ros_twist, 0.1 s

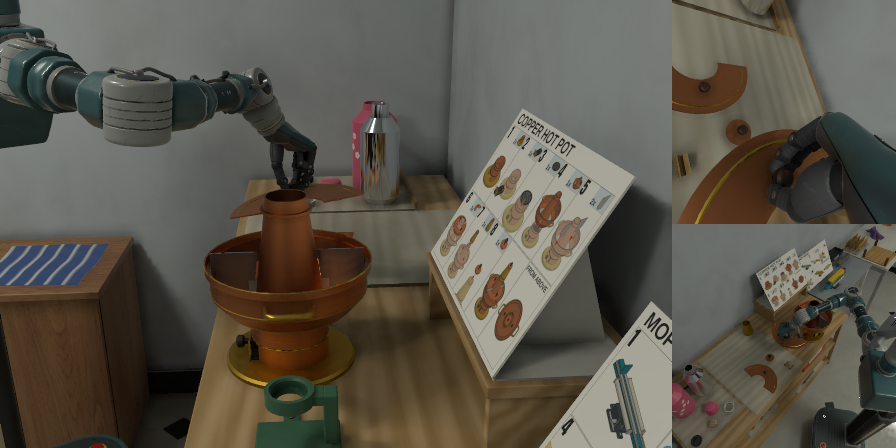R 493 -316 212, -6 -14 -99, 98 17 -8, 10, tips 15 31 124, 23 55 124, 6 58 125, -10 43 56, -22 42 51. Base. Camera -171 -1500 623, 51 79 -34, 84 -55 -1

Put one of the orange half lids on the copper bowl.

twist: {linear: {x: -0.125, y: -0.195, z: 0.055}, angular: {x: -0.02, y: 0.02, z: 0.01}}
gripper: {position: 0.000}
thumb: {thumb_x: 0.000, thumb_y: 0.000, thumb_z: 0.000}
index: {index_x: 0.000, index_y: 0.000, index_z: 0.000}
middle: {middle_x: 0.000, middle_y: 0.000, middle_z: 0.000}
ring: {ring_x: 0.000, ring_y: 0.000, ring_z: 0.000}
little: {little_x: 0.000, little_y: 0.000, little_z: 0.000}
cmd_vel: {linear: {x: 0.000, y: 0.000}, angular: {z: 0.00}}
